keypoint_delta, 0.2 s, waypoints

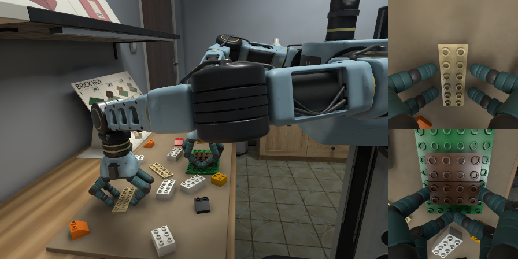R 11 320 638, -2 100 6, 99 3 -14, 56, tips 19 -35 128, 19 37 130, -19 5 124, -19 -4 123. L -182 350 496, 0 100 0, 100 0 -2, 38, tips 19 27 112, 19 -27 112, -19 -27 112, -19 27 112. Base. Camera 1157, -1 32 95, 100 4 0

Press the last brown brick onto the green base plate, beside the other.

R500502500504500500495499501t501497500i500502500m500502501r500498501 L500503500505500500496500499t500501500i500500500m500498501r500503501 B500500500
